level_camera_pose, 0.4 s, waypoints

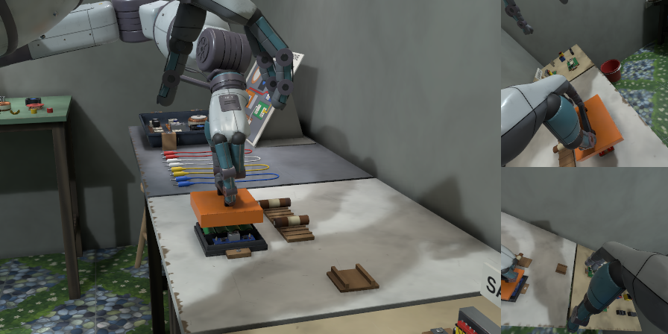R -37 104 731, 0 100 0, 100 0 -3, 119, tips 21 -14 152, 30 130 154, 6 130 155. L -46 301 961, -1 100 0, -24 0 97, 43, tips 21 -14 153, 21 -100 155, 9 -55 80. Camera 395, 0 27 96, 100 1 0
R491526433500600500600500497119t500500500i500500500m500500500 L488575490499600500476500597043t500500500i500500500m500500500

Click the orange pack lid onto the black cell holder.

L490578486500600499477501597028t502469495i504532494
